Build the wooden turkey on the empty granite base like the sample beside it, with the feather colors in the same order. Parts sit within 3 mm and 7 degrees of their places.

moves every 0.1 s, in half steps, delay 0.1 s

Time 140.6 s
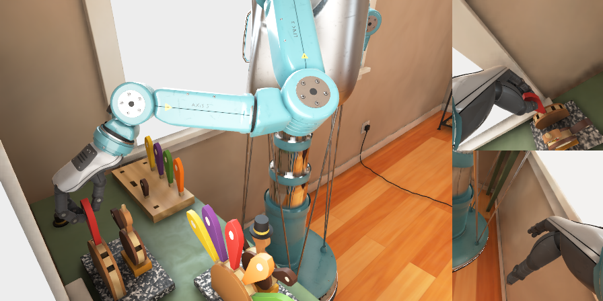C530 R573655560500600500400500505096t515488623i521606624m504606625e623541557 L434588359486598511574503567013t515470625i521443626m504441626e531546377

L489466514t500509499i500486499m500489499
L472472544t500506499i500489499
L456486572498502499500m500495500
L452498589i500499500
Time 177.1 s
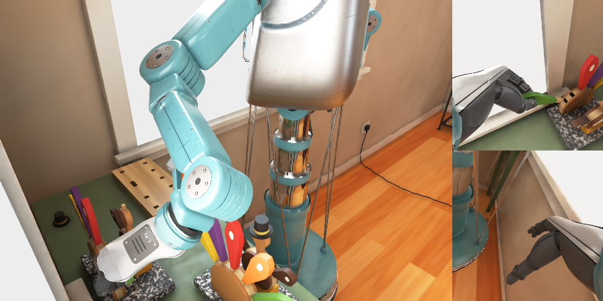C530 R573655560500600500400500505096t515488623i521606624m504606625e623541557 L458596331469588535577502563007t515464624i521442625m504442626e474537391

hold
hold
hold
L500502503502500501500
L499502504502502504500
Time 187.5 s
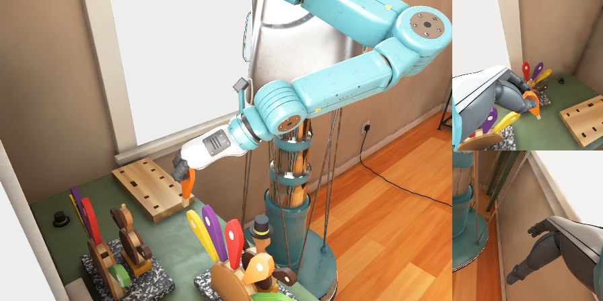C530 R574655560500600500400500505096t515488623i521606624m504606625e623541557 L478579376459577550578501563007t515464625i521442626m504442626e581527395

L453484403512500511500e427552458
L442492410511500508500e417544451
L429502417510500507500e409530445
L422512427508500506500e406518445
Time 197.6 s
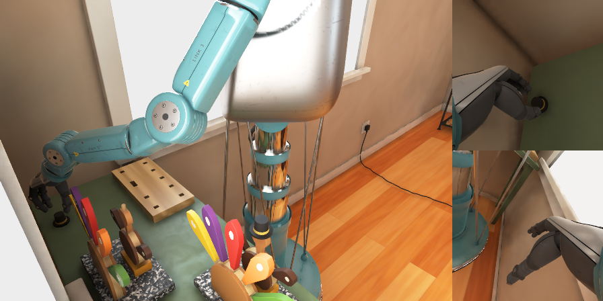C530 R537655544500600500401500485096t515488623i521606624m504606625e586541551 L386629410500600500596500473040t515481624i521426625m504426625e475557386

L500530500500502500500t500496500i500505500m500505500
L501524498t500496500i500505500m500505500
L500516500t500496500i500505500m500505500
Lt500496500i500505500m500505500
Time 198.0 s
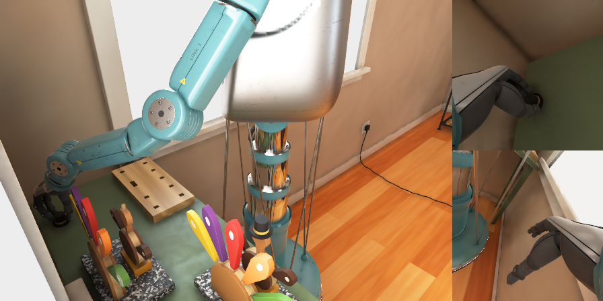C530 R537655544500600500401500485096t515488623i521606624m504606625e586541551 L386634410500600500596500472029t515476624i521432625m504432625e473556389

L500502500t500496500i500505500m500505500
Lt500496500i500505500m500505500
Lt500495500i500505500m500505500
Lt500499500i500501500m500501500
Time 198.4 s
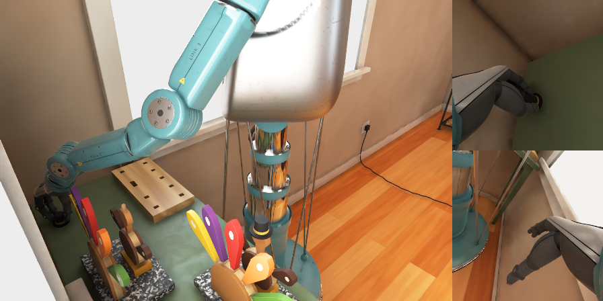C530 R537655544500600500401500485096t515488623i521606624m504606625e586541551 L385635410500600500596500472021t515473625i521437626m504437626e472556390

Lt500494499i500503499m500502499
L500502500t500489497i500505498m500503498
Lt501487496i500507497
L504490501m501504498
L510468500t501487497i499508498m501506498
L527448497500502500500t500490497i499507498
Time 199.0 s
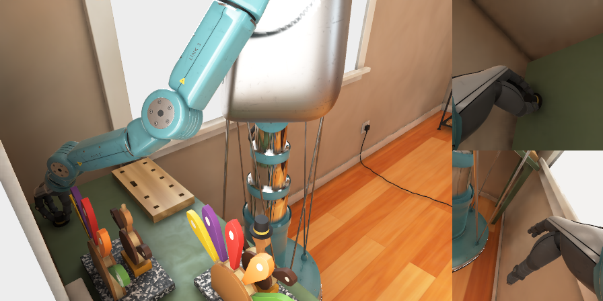C530 R537655544500600500401500485096t515488623i521606624m504606625e586541551 L386634410500600500596500472018t516471624i521438625m504437625e473557389

L549436494t500492498i499506499m500505499
L567432490500502500500t500490497i500507498
L574432485t501488497m500505498
L574432481501502498500t501487497i500508498
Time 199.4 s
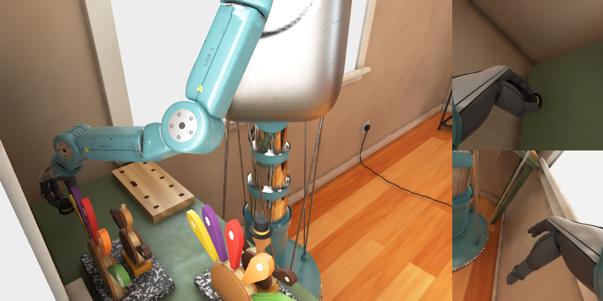C530 R537655544500600500401500485096t515488623i521606624m504606625e586541551 L395621409499600500596500471018t515472624i521439625m504438626e485559378

L574434475501504498500
L574436471e563476439
L575438466498504499500
L573442462
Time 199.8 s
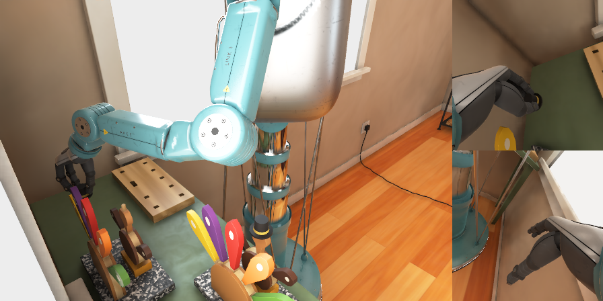C530 R537655544500600500401500485096t515488623i521606624m504606625e586541551 L411607403499600500595501469018t516471624i521439626m504438626e499555364

L571444455
L571446448501502498500
L569448444501504498500
L567454440e569430454
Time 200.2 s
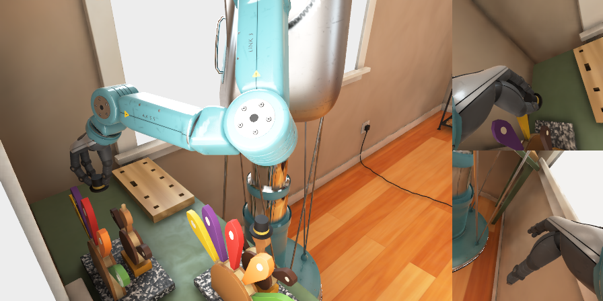C530 R537655544500600500401500485096t515488623i521606624m504606625e586541551 L427595394499600499595500467018t516471624i521439626m504438626e513544351

L563458435500502497500e575438469
L559466431498502499500
L550478433498502499500
L536494442
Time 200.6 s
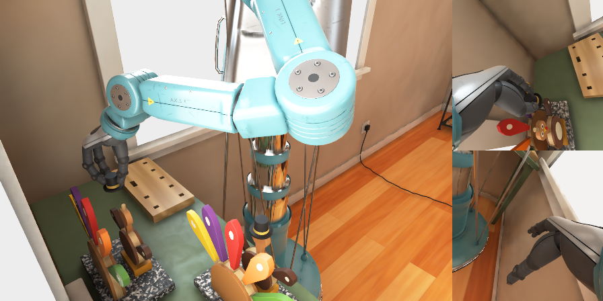C530 R537655544500600500401500485096t515488623i521606624m504606625e586541551 L440585380500600499594500465018t516471624i521439626m504438626e529530343

L521508458
L512512477e520506510
Le510512510
L500502497
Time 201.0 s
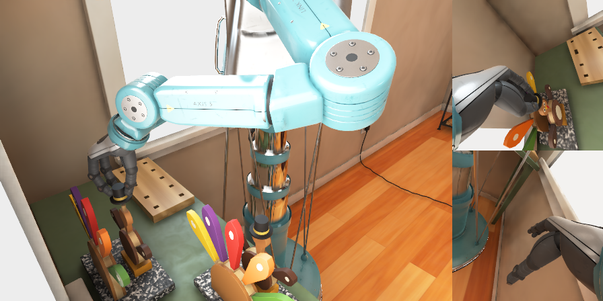C530 R537655544500600500401500485096t515488623i521606624m504606625e586541551 L446586371500600499594499465018t516471624i521439626m504438626e537527344

hold
hold
hold
L503506500500500503500
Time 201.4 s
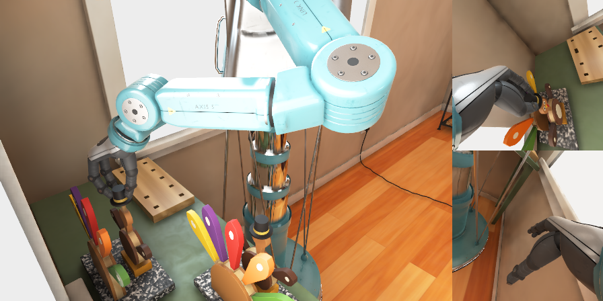C530 R537655544500600500401500485096t515488623i521606624m504606625e586541551 L446586371500600499594499465018t516471624i521439626m504438626e537528345

L502512497501500506500
L502514497
L501512498
L500508500
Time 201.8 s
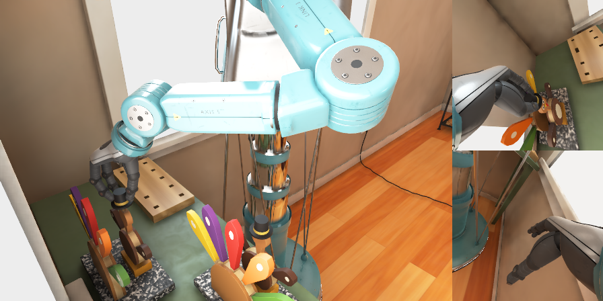C530 R537655544500600500401500485096t515488623i521606624m504606625e586541551 L446588371498600499594502465018t516471624i521439626m504438626e539529346

L500508500
L500512500
L500516500
L500516500
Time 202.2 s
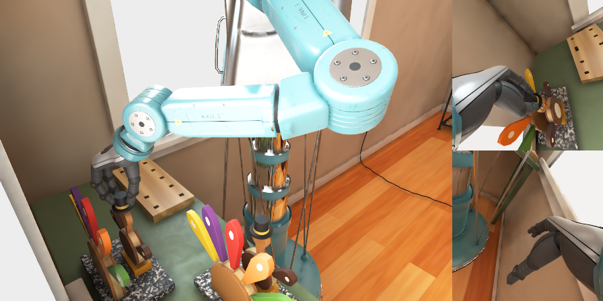C530 R537655544500600500401500485096t515488623i521606624m504606625e586541551 L446590370498600499594502465018t516471624i521439626m504438626e538529346

L500512500
L500506500
hold
hold
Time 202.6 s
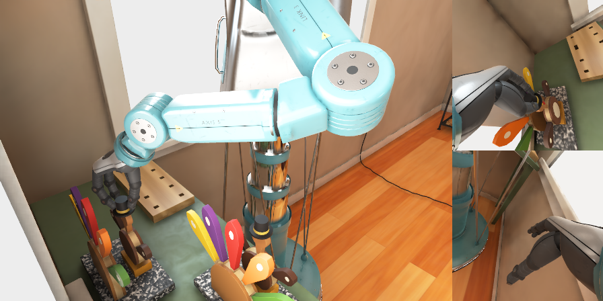C530 R537655544500600500401500485096t515488623i521606624m504606625e586541551 L446592371498600499594502465018t515471624i521439626m504438625e538530346

Lt501494499i499504499m500503499
L500500500t500501500i500500501m500501500
Li500499500m500499500
L500500500t500501500i500498500m500498500
Lt500501500i500498499m500497500
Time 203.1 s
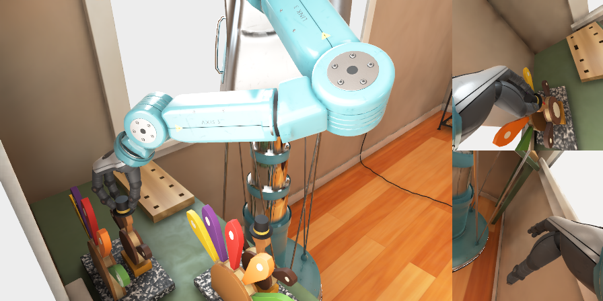C530 R537655544500600500401500485096t515488623i521606624m504606625e586541551 L446592371498600499594502465021t516473625i521438626m504437626e538530346

L500496500t500502500i500497500m500497500
L502478501t500508500i500490500m500491500
L505458506t500513500i500485500m500487500
L516442519t500514500i500484500m501485500e522506514
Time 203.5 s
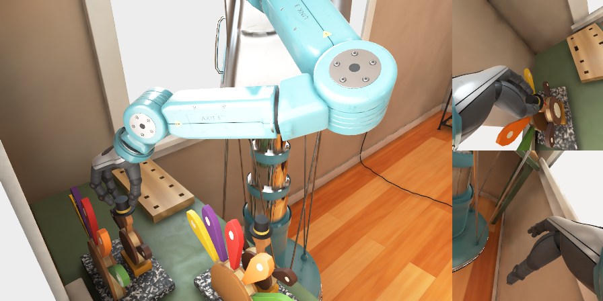C530 R537655544500600500401500485096t515488623i521606624m504606625e586541551 L447589371498600499594502465031t515478625i521431626m503431626e538530346

L525432531t500508500e530516523
L527434535e528522526
L526446532e520518520
L521460526e513508512
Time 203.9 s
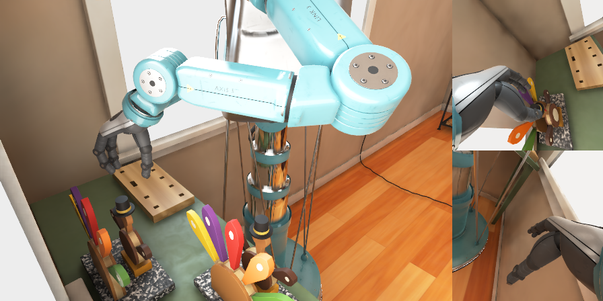C530 R537655544500600500401500485096t515488623i521606624m504606625e586541551 L452575377498600499594502465055t515488625i521418626m504418626e544532350

L514474518
L508486509
hold
hold
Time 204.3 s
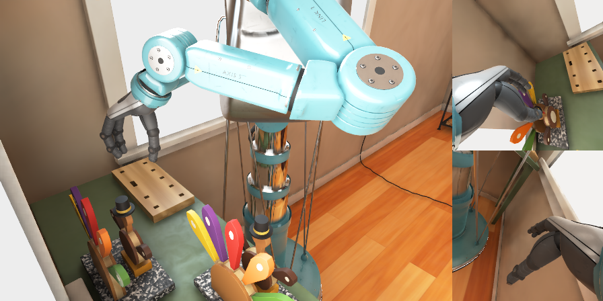C530 R537655544500600500401500485096t515488623i521606624m504606625e586541551 L454570380498600499594502465055t515488625i521418626m504418626e546533352

hold
hold
hold
hold
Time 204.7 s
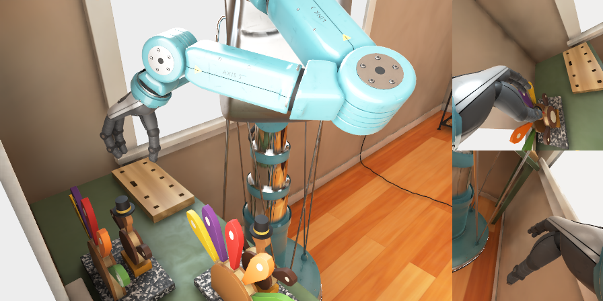C530 R537655544500600500401500485096t515488623i521606624m504606625e586541551 L454571380498600499594502465055t515488625i521418626m504418626e546532352

hold
hold
hold
hold
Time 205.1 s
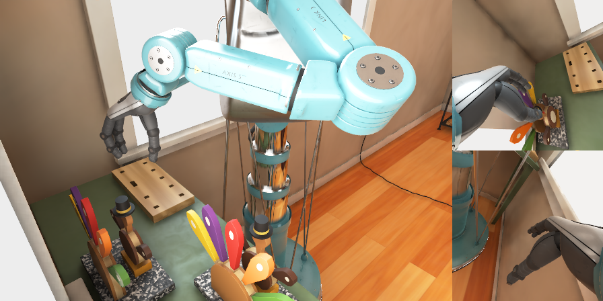C530 R537655544500600500401500485096t515488623i521606624m504606625e586541551 L454571380498600499594502465055t515488625i521418626m504418626e546532351

done
